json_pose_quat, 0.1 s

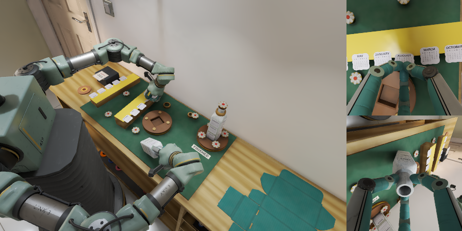R 536 -96 196, -28 66 -70, 8 74 67, 23, tips 0 -19 146, 16 10 146, -17 11 146. L 524 312 123, -34 31 -89, 37 91 18, 0, tips 0 5 146, 7 -5 147, -9 -6 145. Base. Camera 492 -510 898, 14 65 -75, 99 -16 4
{"right": {"position": [0.536, -0.096, 0.196], "rotation": [0.146, 0.015, -0.922, -0.359], "gripper": 0.023, "thumb": [0.000, -0.019, 0.146], "index": [0.016, 0.010, 0.146], "middle": [-0.017, 0.011, 0.146]}, "left": {"position": [0.524, 0.312, 0.123], "rotation": [0.200, -0.167, -0.957, -0.127], "gripper": 0.000, "thumb": [0.000, 0.005, 0.146], "index": [0.007, -0.005, 0.147], "middle": [-0.009, -0.006, 0.145]}, "base": [0.000, 0.000, 0.000]}

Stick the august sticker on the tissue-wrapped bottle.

{"right": {"position": [0.535, -0.095, 0.195], "rotation": [0.147, 0.016, -0.922, -0.358], "gripper": 0.008, "thumb": [0.002, 0.000, 0.136], "index": [-0.008, -0.003, 0.130], "middle": [0.008, -0.001, 0.131]}, "left": {"position": [0.521, 0.297, 0.132], "rotation": [0.172, -0.322, -0.930, -0.039], "thumb": [0.000, 0.001, 0.145], "index": [0.003, -0.002, 0.144], "middle": [-0.007, -0.004, 0.145]}}
